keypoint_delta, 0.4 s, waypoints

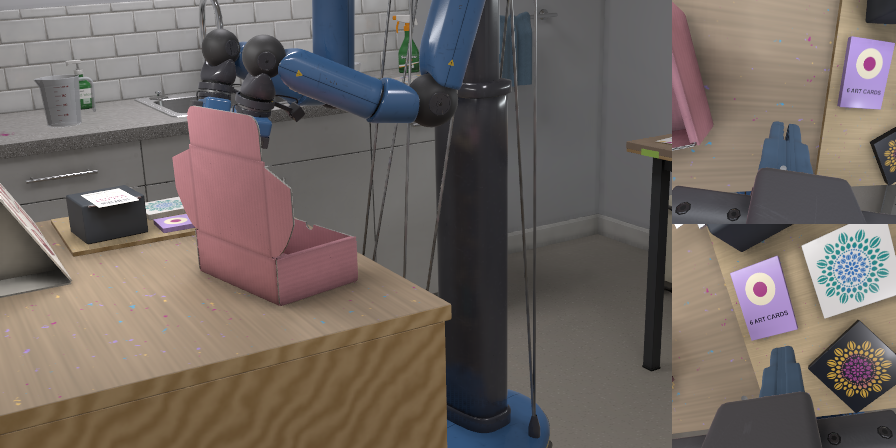R -275 363 1727, -18 96 -23, -34 16 93, 0. L -194 364 1567, -28 96 5, -34 -15 93, 3. Base. Camera 484, -2 28 96, 100 5 0

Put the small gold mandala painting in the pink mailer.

R538504560474500521491500523 L450503572521499525502498532 B500499500
